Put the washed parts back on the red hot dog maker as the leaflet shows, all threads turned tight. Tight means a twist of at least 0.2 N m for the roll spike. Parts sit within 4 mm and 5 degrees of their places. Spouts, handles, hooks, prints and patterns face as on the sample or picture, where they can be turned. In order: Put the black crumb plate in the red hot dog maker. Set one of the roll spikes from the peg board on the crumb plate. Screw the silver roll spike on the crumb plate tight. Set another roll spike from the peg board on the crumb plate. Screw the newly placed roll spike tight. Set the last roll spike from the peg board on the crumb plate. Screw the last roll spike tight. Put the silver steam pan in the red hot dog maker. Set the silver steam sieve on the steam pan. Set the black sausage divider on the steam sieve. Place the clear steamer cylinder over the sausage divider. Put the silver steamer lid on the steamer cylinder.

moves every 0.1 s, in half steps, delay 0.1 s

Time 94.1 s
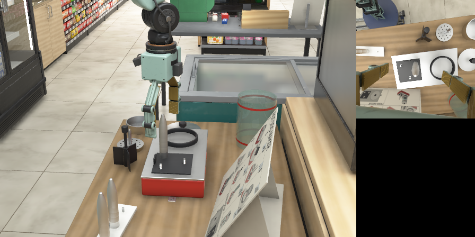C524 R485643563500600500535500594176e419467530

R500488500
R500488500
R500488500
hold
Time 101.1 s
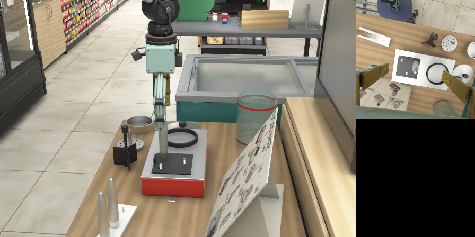C524 R486638564500600500504500600176e416464528

R500512500
R500512500
R500512500
R500512500
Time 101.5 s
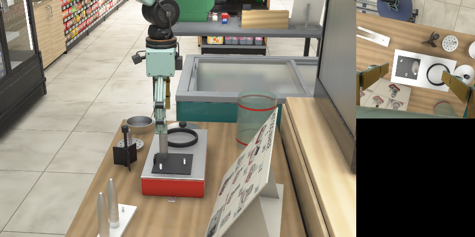C524 R485640564500600500504500600176e418465529

R500510500
R500510500
R500512500
R500512500
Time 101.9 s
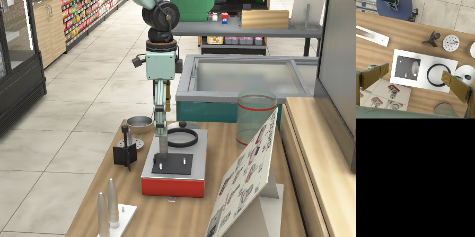C524 R486643564500600500504500600176e419466530

R500512500
R500512500
R500512500
R500512500
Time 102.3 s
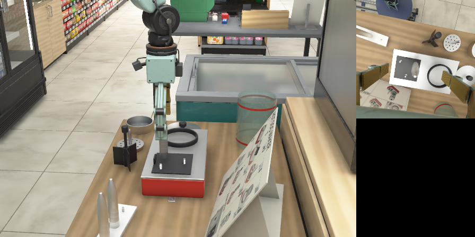C524 R486645564500600500504500600176e420468531

R500510500
R498506499
hold
R500500500
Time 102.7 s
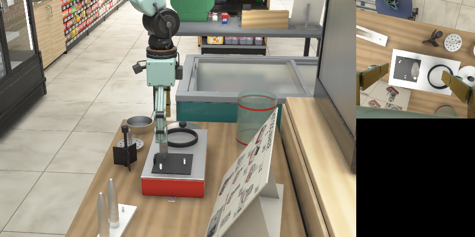C524 R485647564500600500504500600176e421469531

hold
R500500500500500500460
R500500500500500500460
R500500500500500500460
R500500500500500500460
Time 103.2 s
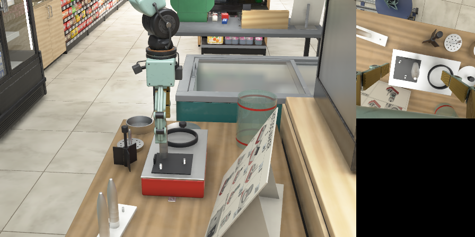C524 R485647563500600500504500600167e421469531

R500500500500500500460
R500500500500500500460
R500500500500500500460
R500500500500500500460
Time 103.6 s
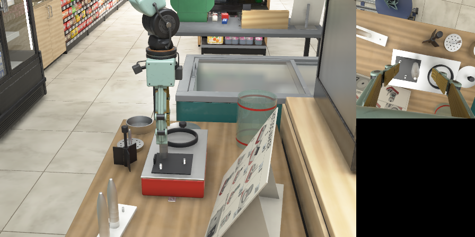C524 R485647564500600500504500600110e421469531

R500500500500500500460
R500500500500500500460
R500500500500500500460
R500500500500500500460
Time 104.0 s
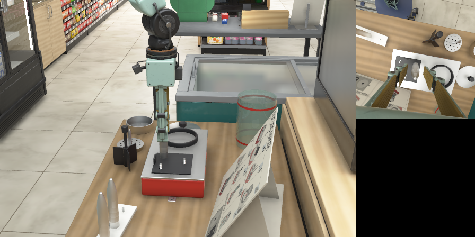C524 R485647564500600500504500600052e421469531

R500500500500500500462
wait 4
R500500500
hold
hold
R500500500500506500500
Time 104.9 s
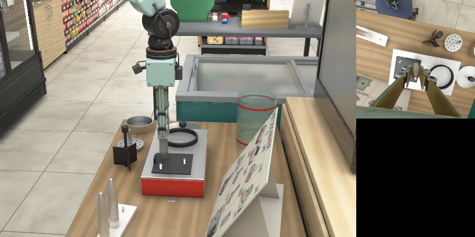C524 R485647563500600500504500600026e421469531

R500500500500520500500
R500500500500530500500
R500500500500496500500
hold
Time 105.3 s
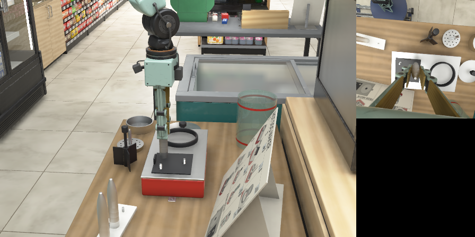C524 R486647563500600500515500599026e421469531

hold
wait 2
R500500500500500500540
R500500500500500500540
R500500500500500500540
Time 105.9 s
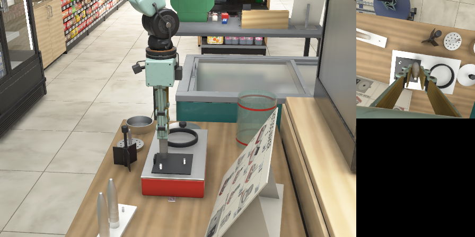C524 R485647563500600500508500600026e421469531

R500500500500500500540
R500500500500500500540
R500500500500500500540
R500500500500500500540
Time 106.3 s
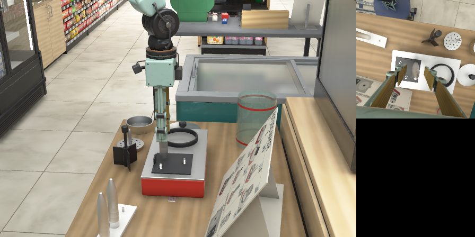C524 R485647563500600500508500600072e421469531

R500500500500500500540
R500500500500500500540
R500500500500500500540
R500500500500500500540
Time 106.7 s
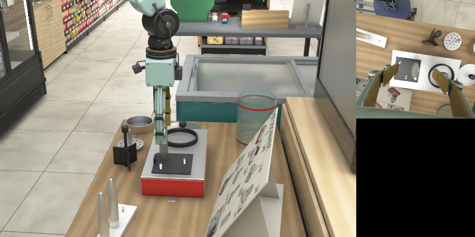C524 R485647563500600500508500600129e421469531

R500500500500500500532
hold
hold
hold
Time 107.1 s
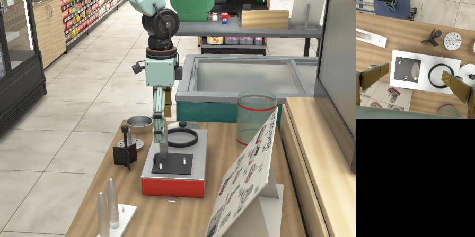C524 R485647563500600500508500600176e421469531

hold
R500496500
R500490500
R500488500
R500488500
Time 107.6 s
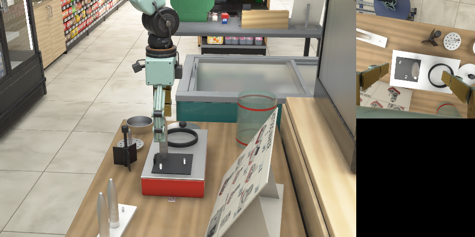C524 R485646563500600500508500600176e421468531

R500490500
R500488500
R500488500
R500488500
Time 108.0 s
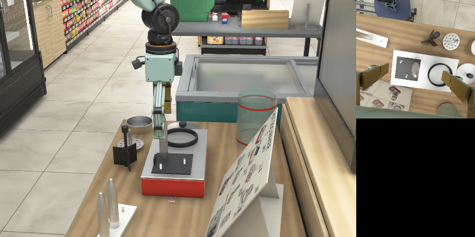C524 R485643563500600500508500600176e419467530

R500490500
R500490500
R500488500
R500486500
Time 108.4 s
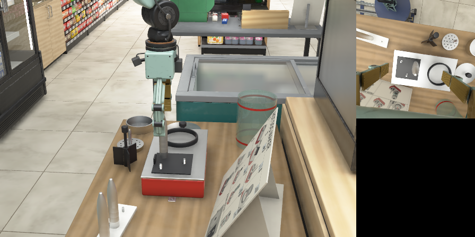C524 R485641563500600500508500600176e418466529

R500488500
R500488500
R502488501
R502488501
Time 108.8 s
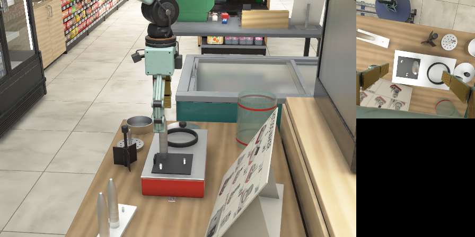C524 R485638563500600500508500600176e417464529

R500490500
R500490500
hold
R500498500
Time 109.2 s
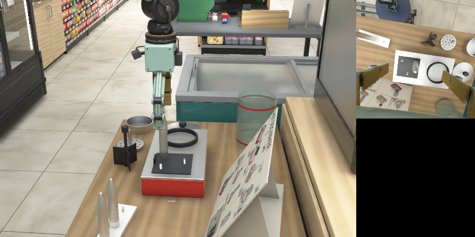C524 R486636563500600500508500600176e416463528

hold
hold
R500500500500498500500
R500500500500496500500
hold
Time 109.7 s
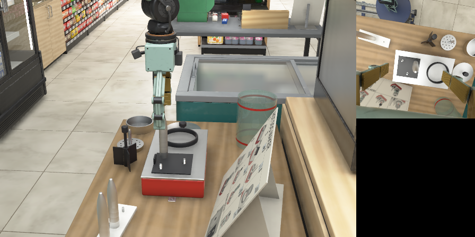C524 R485636563500600500507500600176e415463528

hold
hold
R502500501
hold
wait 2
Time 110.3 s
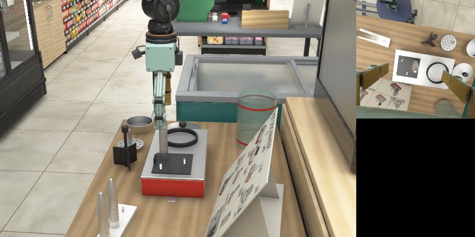C524 R486636564500600500506500600176e416463528

R500502500
R500508500
R498512499
R498512499
R500510500
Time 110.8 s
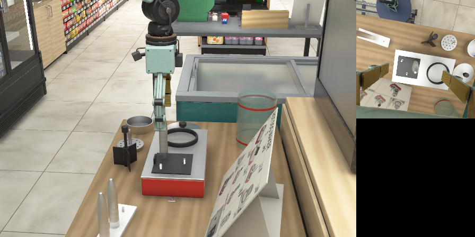C524 R486637563500600500506500600176e416464528

R500512500
R500512500
R500512500
R500510500
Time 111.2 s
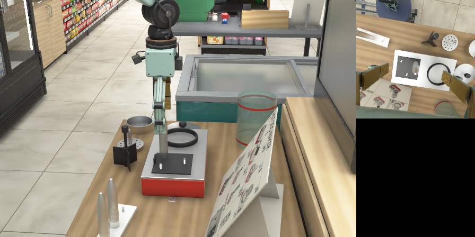C524 R485640563500600500506500600176e418465529

R500512500
R500512500
R500512500
R498512499
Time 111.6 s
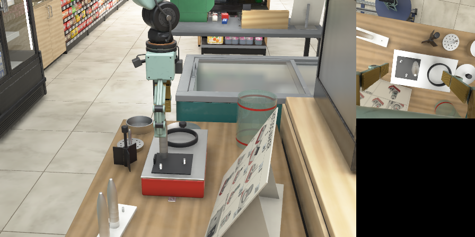C524 R486643563500600500506500600176e419466530

R498512499
R500512500
R500512500
R500512500
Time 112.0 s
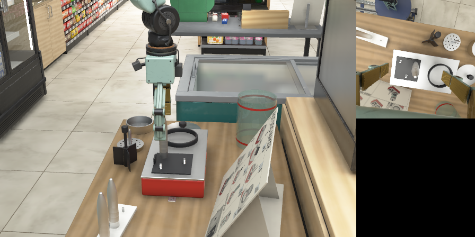C524 R485645563500600500506500600176e420468530

R500512500
R500508500
hold
hold
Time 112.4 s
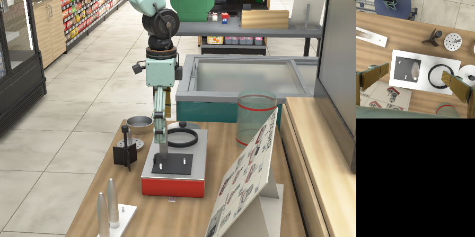C524 R485647563500600500506500600176e421469531

hold
R500500500500500500460
R500500500500500500460
R500500500500500500460
R500500500500500500460
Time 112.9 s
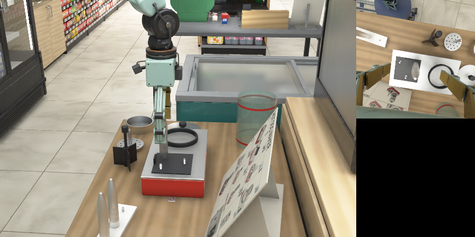C524 R485647563500600500506500600160e421469531

R500500500500500500460
R500500500500500500460
R500500500500500500460
R500500500500500500460
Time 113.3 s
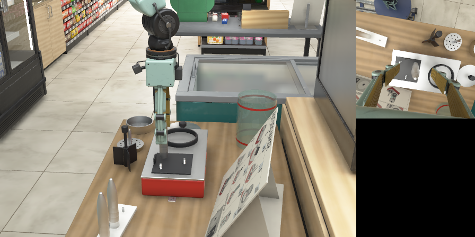C524 R485647563500600500506500600106e421469531

R500500500500500500460
R500500500500500500460
R500500500500500500460
R500500500500500500460
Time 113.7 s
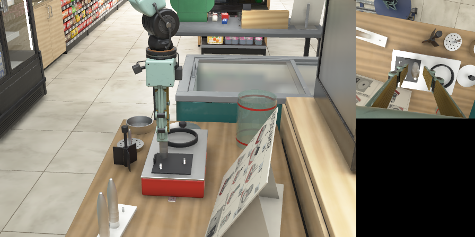C524 R485647563500600500506500600049e421469531

R500500500500500500460
R500500500500500500473
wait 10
R499500502500504500500
R499500502500514500500
